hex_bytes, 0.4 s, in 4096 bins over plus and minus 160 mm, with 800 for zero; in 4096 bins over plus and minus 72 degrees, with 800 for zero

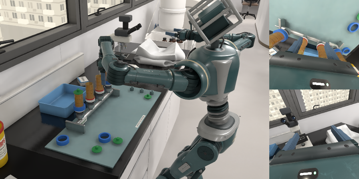R 273 467 1845, -81 1 58, 58 -1 81, 110. L -136 598 1294, 0 100 2, -23 2 -97, 76. Base. Camera 1662, 1 45 89, 100 -3 0

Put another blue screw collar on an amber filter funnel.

800800800800800800000925C2E9E17FC802800501800800800
